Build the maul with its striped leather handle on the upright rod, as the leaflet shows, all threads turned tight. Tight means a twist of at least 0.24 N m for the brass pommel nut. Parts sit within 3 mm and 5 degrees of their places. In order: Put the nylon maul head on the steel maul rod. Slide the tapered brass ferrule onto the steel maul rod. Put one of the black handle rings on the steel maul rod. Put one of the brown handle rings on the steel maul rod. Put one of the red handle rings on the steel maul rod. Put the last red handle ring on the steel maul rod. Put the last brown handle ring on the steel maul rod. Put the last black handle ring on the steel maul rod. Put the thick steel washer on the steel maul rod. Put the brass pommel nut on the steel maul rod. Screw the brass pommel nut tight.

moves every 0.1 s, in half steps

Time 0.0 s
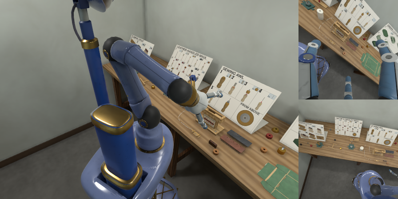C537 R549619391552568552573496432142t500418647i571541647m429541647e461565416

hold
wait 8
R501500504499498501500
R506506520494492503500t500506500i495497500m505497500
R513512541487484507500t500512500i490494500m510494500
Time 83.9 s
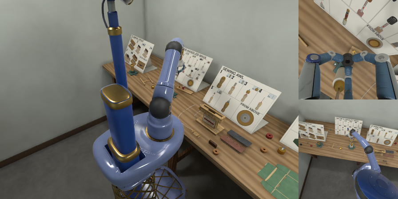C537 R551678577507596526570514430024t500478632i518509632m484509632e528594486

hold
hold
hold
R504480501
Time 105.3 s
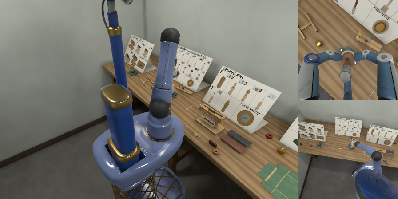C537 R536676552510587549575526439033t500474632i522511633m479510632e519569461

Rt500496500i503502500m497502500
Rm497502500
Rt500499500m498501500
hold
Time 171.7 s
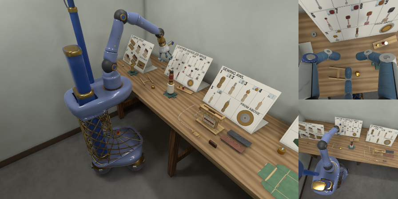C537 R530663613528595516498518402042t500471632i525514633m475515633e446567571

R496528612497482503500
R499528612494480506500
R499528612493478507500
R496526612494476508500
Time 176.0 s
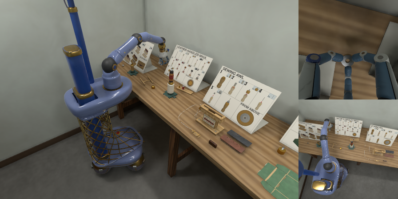C537 R528699671511599512530508405025t500478632i517509633m482510632e466616608

R499396482504516496500
R497400460507518496500
R497412438507520496500
R500430418506520494500
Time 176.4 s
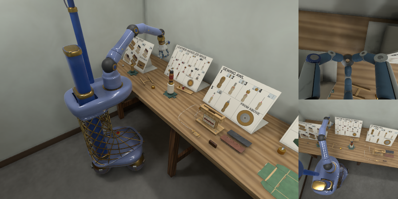C537 R528679664516597516518513403025t500478632i517509633m482510632e460597602

R500446404506520494500
R497458398506518497500
R499464394504516496500
R499468394503516497500
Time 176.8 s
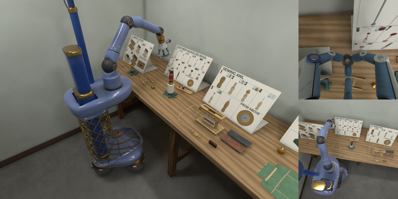C537 R528669643522596518506517402025t500478632i517509633m482510632e452579589

R499468391503514497500
R500470393501512499500
R500470393500512500500
R500470395497512503500
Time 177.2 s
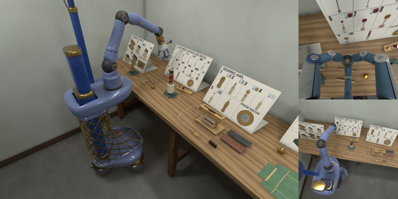C537 R528663621525595519497520402025t500478632i517509633m482510632e447569575

R501468394494514506500
R501468394494516508500
R501468394494520508500
R501468394493520510500
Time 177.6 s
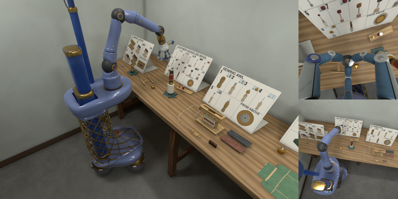C537 R527656598523596514484517403025t500478632i517509633m482510632e443564565

R501470394492520508500
R503474393492520508500
R501478391492522508500
R501484391494520508500
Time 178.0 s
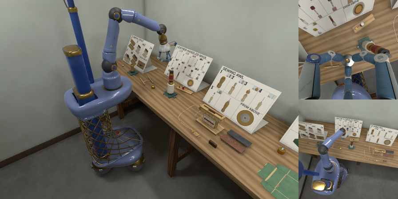C537 R527651576519598506469512406025t500478632i517509633m482510632e440562558

R503490393494518508500
R503496398493516507500t500507496i489496494
R501500417494512506500
R500502438497508503500
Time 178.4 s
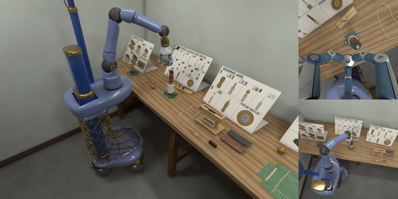C537 R527650555514599501458507409025t500478632i517509633m482510632e441561554

R500500463
Rt500504497i492498495m506496496
R500500497
hold
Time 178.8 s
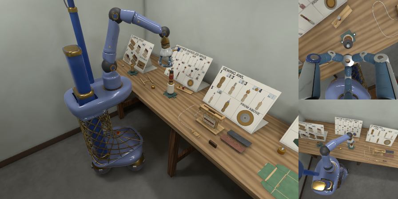C537 R527650550514599501457507410025t500478632i517509633m481510632e442561554

hold
R521502501500502497500
R538504501500502494500
R541508501499500493500
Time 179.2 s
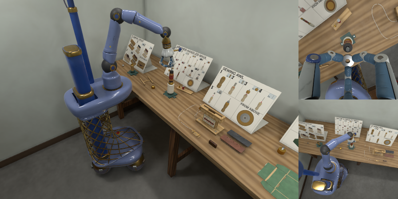C537 R531650550516599500456507410025t500478632i516509633m481510632e445563555

R530512501
R514514500500500497500
R506516500
R500520500
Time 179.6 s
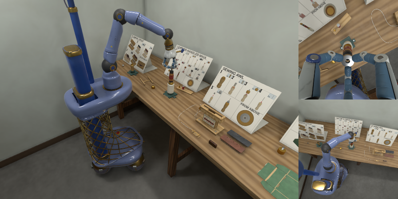C537 R535653550518598500457508410025t500478632i516509633m481510632e448564557

R500524500i493497496
R500526500
R497524500
R499514501
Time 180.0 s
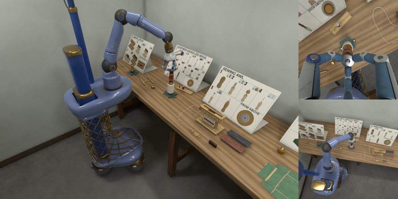C537 R535659550518598500457508410025t500478632i516509633m481510632e450565558

R500504500
hold
hold
R500502500t500503498i495498497m505497497
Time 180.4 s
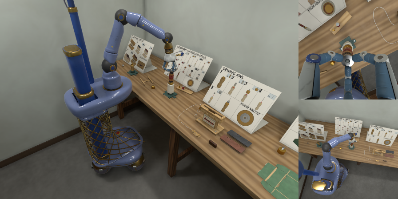C537 R535659550518598500457508410025t500478632i516509633m481510632e450565558

Rt500501499i498499499m502499499
R500500500t500499500i501500500m499500500
R500498500t500499500i501501500m499501500
Rt500498500i502502500m498501500
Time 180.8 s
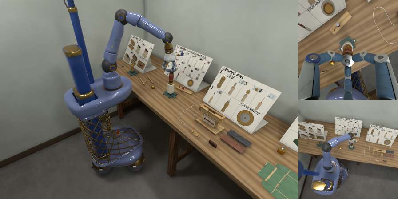C537 R535659550518598500457508410027t500477632i517509633m480511632e450565558

Rt500497500i503502500m498502500
Rt500496500i506503500m496503500
Ri505503500m497502500
hold
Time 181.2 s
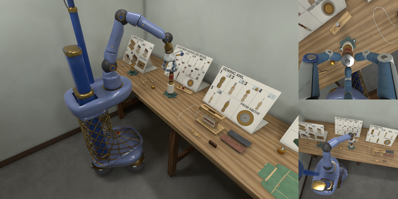C537 R535659550518598500457508410036t500473632i522513633m477513632e450565558

R500496500i502502500m499501500
R496478499t500497501i503502500m497502500
R490458501500498500500
R477450508500486500500
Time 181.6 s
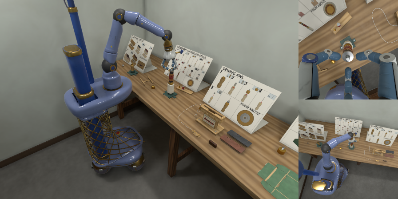C537 R534653551518598500458508410042t500471633i525515633m474515632e448564557

R465456516497474500500t500499500
R455476523496458501500
R450496527494444503500
R453506527494438503500
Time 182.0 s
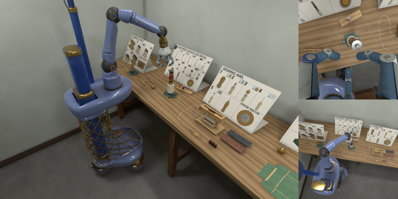C537 R524649556517598503490505401044t500470633i526515633m474515632e438560552

R456506524494438503500
R458506523494438503500
R462506521494440503500
R466508520496440501500
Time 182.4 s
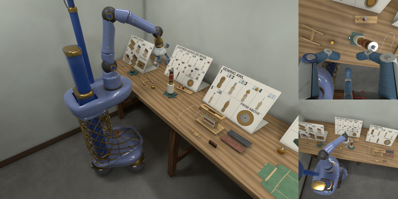C537 R516651560514599505534500406044t500470633i526515633m474515632e433559548

R469508520496438501500
R470510518494438503500
R473512518494438503500
R476514518494440503500
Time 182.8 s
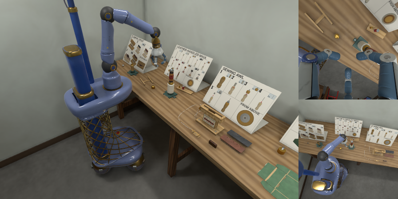C537 R510653564510599507572497431044t500470633i526515633m474515632e430559546

R476516518494440503500
R476520518494438503500
R479522518496438501500
R480528520496438501500
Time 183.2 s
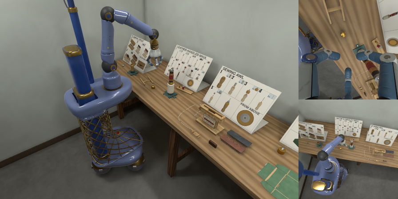C537 R505658568506600506595496470044t500470633i526515633m474515632e431559547

R483532520494438503500
R484536518494440503500
R489540517494440503500
R492546517496438501500
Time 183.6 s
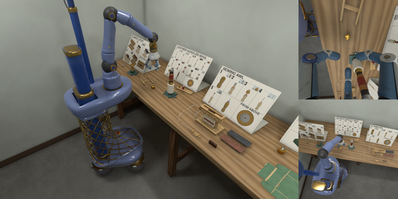C537 R502666572502600503599497514044t500470633i526515633m474515632e434559551

R492554517496438501500
R492566517496440501500
R493578516496444501500
R494590511497464500500
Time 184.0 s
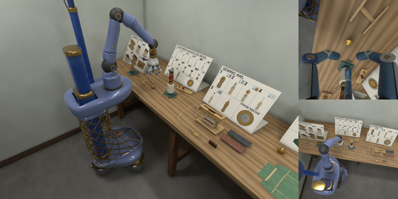C537 R500681576500600500585500553044t500470633i526515633m474515632e442562558

R494598508
R496598504500498500500
R497592503
R500572500
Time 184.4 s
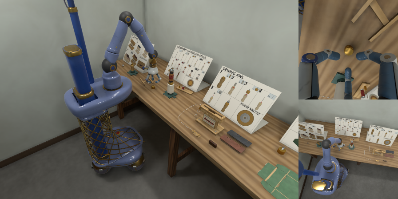C537 R500701577499600500583501556044t500470633i526515633m474515632e455570567

R500548500
R499524499
R499508499
hold
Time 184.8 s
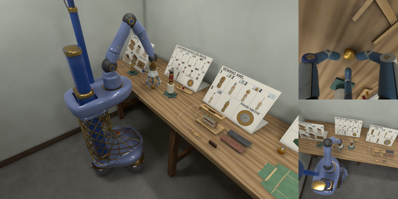C537 R500706577500600500583500556044t500470633i526515633m474515632e460573569

hold
R500512503
R501524504
R500530503
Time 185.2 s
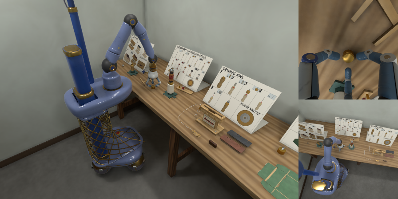C537 R500709577500600500583500556044t500470633i526515633m474515632e462574570

R500528500
R500524500
R500518500
R500510500
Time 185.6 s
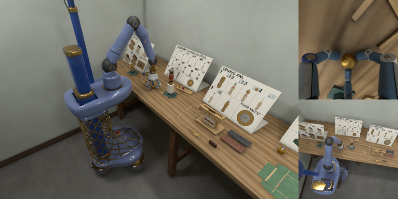C537 R500714577500600500583500556044t500470633i526515633m474515632e466577571

R500504500
hold
hold
Rt500504500i497498500m502499500
Rt500506500i496497500m504498500
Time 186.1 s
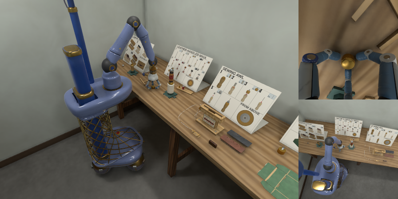C537 R500714577500600500583500556041t500472633i524514633m475515632e467578571

Ri496497500
Rt500504500i495498500m504498500
Rt500503500i495498500m504498500
Ri495498500m504498500
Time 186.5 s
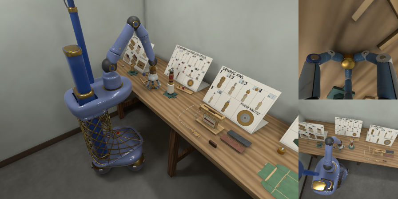C537 R500714577500600500583500556030t500477633i519512633m479512632e467578571

Rt500503500i500499500m504498500
Rt500499500i499499499m500499500
Rt500502498i494496496m504497497
Rt500505496i490494494m508495495
R500496500t500506496
R500482500500498500500e483488503
R500462500500494500500
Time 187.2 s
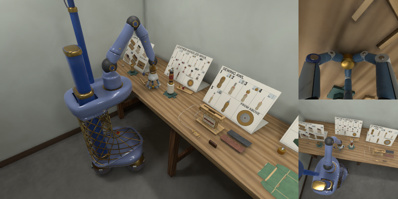C537 R500713577500600500583500556026t500478632i517510632m481511632e465577571

R500440500500480500500
R500420500500466500500m508496495
R500406500500454500500t500506496i490494494m510495494
R500402500500446500500t500507496i489493493m511494493
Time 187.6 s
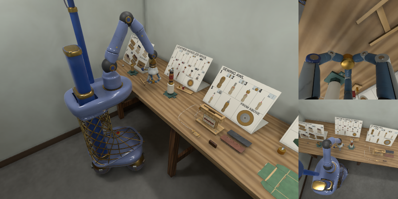C537 R500697577501600501569499573026t500478632i517510632m481511632e454568565

R500406500500442500500t500508496
R501410501499442501500
R501416501499442501500
R503420500499442501500
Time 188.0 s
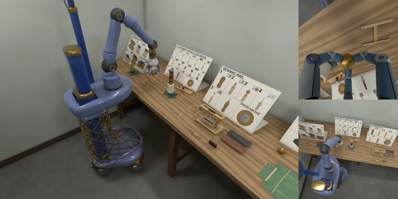C537 R500678577501600500533499594026t500478632i517510632m481511632e442562556

R504426499501442501500
R506432497501442501500
R508440497500442500500
R513444496500442500500
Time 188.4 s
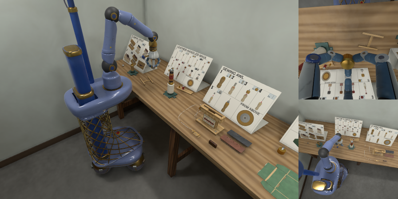C537 R501664577500600501491499600026t500478632i517510632m481511632e436560551

R525440489499442501500
R540436480499444501500
R557448472500444500500
R572468465500442500500
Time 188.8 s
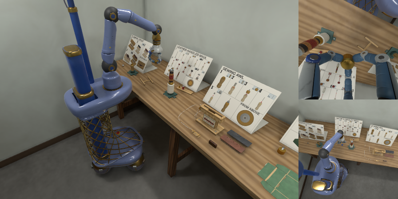C537 R508652573500600500451500587026t500478632i517510632m481511632e436560550

R579484460500442500500
R581492462500444500500
R579496460501448499500
R575500462501454499500
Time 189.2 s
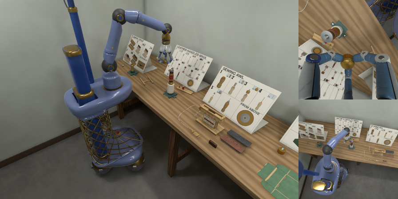C537 R525649565499600500421499561026t500478632i517510632m481511632e449564552

R561502470500468497500
R541502482499480499500
R518502490499490499500
R507500496
